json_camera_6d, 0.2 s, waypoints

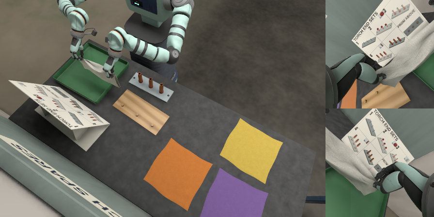R -447 -279 1034, -2 43 90, -51 78 -38, 0, tips 14 34 103, 20 47 104, 4 46 105. L -269 -181 992, -2 42 91, 51 -77 37, 0, tips 13 -35 103, 18 -45 105, 3 -45 104. Base. Camera 1028, 2 -42 -91
{"right": {"position": [-0.447, -0.279, 1.034], "rotation": [0.862, 0.463, -0.205, -0.506, 0.776, -0.376], "gripper": 0.000, "thumb": [0.014, 0.034, 0.103], "index": [0.020, 0.047, 0.104], "middle": [0.004, 0.046, 0.105]}, "left": {"position": [-0.269, -0.181, 0.992], "rotation": [-0.860, -0.469, 0.201, 0.510, -0.775, 0.373], "gripper": 0.000, "thumb": [0.013, -0.035, 0.103], "index": [0.018, -0.045, 0.105], "middle": [0.003, -0.045, 0.104]}, "base": [0.000, 0.000, 0.000]}

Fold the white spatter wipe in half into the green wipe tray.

{"right": {"position": [-0.447, -0.279, 1.034], "rotation": [0.862, 0.464, -0.204, -0.507, 0.776, -0.376], "gripper": 0.000, "thumb": [0.016, 0.055, 0.093], "index": [0.017, 0.033, 0.098], "middle": [0.004, 0.038, 0.100]}, "left": {"position": [-0.269, -0.180, 0.992], "rotation": [-0.860, -0.470, 0.199, 0.510, -0.775, 0.373], "gripper": 0.000, "thumb": [0.016, -0.059, 0.091], "index": [0.016, -0.027, 0.097], "middle": [0.003, -0.039, 0.101]}, "base": [-0.005, -0.041, 0.000]}
